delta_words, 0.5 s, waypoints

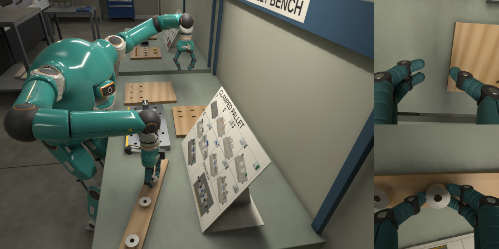R -98 625 581, 0 100 0, 12 0 99, 27, tips 0 -22 145, 12 22 146, -12 22 146. L 2 488 1264, -1 100 0, -98 -1 -18, 36, tips 0 28 146, 12 -26 146, -12 -26 147. Base. Camera 663, 2 56 83, 100 -3 0

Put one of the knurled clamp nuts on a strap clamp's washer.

R left 8 up 82 away 48 ccw 24 close 14t500513496i500490497m500490497 L right 0 open 1t500500500i500500500m500500500 B500500500
